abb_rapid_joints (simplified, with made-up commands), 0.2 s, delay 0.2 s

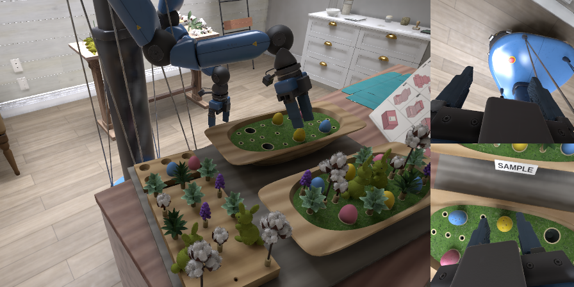R joints -29 23 81 -18 -79 37, 620 12 944, 50 -7 -87, -13 -99 0, 46. L joints 2 -29 92 0 -62 -2, 198 220 682, 0 0 -100, 0 -100 0, 94. Torso joints 755. Base. Camera 826 -700 1339, -47 68 -57, 81 59 2
T_ROB_R: MoveAbsJ [-29.4,22.9,80.6,-17.9,-79.1,36.7], v10, fine, tool0;
T_ROB_R: g_MoveTo 46.1;
T_ROB_L: MoveAbsJ [2.2,-29.5,91.8,0.0,-62.4,-2.2], v10, fine, tool0;
T_ROB_L: g_MoveTo 94.0;
Set_torso [755.4];
Set_base [0.0,0.0,0.0];

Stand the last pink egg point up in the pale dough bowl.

T_ROB_R: MoveAbsJ [-27.9,18.8,87.0,-16.2,-80.4,32.5], v150, fine, tool0;
T_ROB_L: MoveAbsJ [2.0,-29.5,91.8,0.0,-62.4,-2.0], v10, fine, tool0;
